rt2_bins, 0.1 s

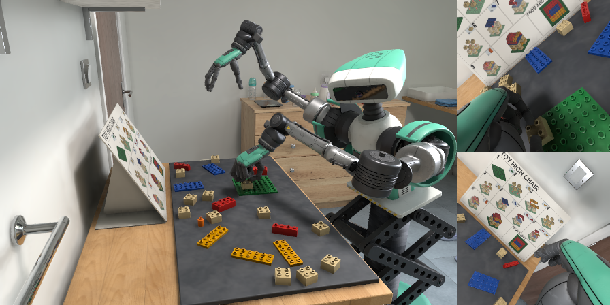R 539 -278 315, 0 -1 -100, 100 0 0, 96, tips 15 -12 123, 21 106 124, 4 106 125, -13 107 122, -28 104 102. L 557 -34 42, 0 -1 -100, -98 21 -1, 8, tips 17 -31 107, 18 -62 108, 6 -45 63, -10 -43 55, -22 -42 51. Base. Camera 979 949 513, -33 -89 -32, -94 35 -1

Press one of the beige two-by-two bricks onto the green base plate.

0 128 128 128 128 128 128 0 128 128 128 128 128 128 128 128 128 128 128 128 128 128 128 128 128 127 128 128 128 255 128 128 128 128 128 128 128 128 128 128 128 128 128 128 128 128 128 128
